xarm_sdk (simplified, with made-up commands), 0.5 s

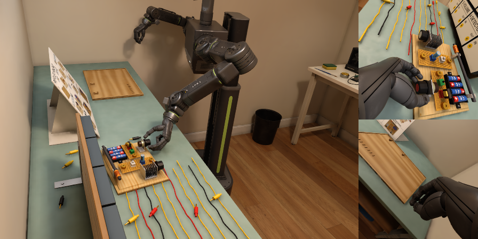R 379 -359 181, 0 0 -100, 91 42 0, 0, tips 13 41 100, 22 42 103, 4 42 105, -8 35 51, -18 34 46. L 357 579 48, 88 12 -45, 37 -78 51, 33, tips 12 -17 104, 20 -62 105, 5 -62 105, -9 -34 51, -18 -34 46. Base. Camera 412 1535 679, -15 -86 -48, -99 13 8
right.set_servo_cartesian([378.8, -359.5, 181.4, 180.0, -0.1, 114.8])
right.set_gripper_position(0)
right.move_thumb(12.9, 41.2, 99.7)
right.move_index(21.8, 41.9, 103.1)
right.move_middle(4.3, 41.6, 104.6)
right.move_ring(-8.2, 34.9, 50.7)
right.move_little(-18.2, 34.0, 45.6)
left.set_servo_cartesian([356.9, 579.1, 47.7, 131.8, -47.3, 64.5])
left.set_gripper_position(349)
left.move_thumb(12.2, -16.7, 104.1)
left.move_index(20.0, -62.3, 105.0)
left.move_middle(4.8, -62.4, 104.9)
left.move_ring(-8.6, -34.2, 50.5)
left.move_little(-18.4, -33.9, 46.0)
base.move(0.0, 0.0, 0.0)

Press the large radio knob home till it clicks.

right.set_servo_cartesian([378.8, -359.6, 181.4, 180.0, -0.1, 114.8])
right.move_thumb(8.5, 34.7, 102.6)
right.move_index(21.6, 41.5, 102.9)
right.move_middle(4.7, 45.2, 106.1)
right.move_ring(-8.2, 34.9, 50.8)
right.move_little(-18.0, 34.0, 45.6)
left.set_servo_cartesian([332.7, 569.8, 83.7, 131.8, -47.2, 64.5])
left.set_gripper_position(352)
left.move_thumb(12.4, -16.3, 104.2)
left.move_index(20.0, -62.6, 105.0)
left.move_middle(5.2, -62.5, 104.7)
left.move_ring(-8.6, -33.2, 55.1)
left.move_little(-18.2, -33.3, 48.5)
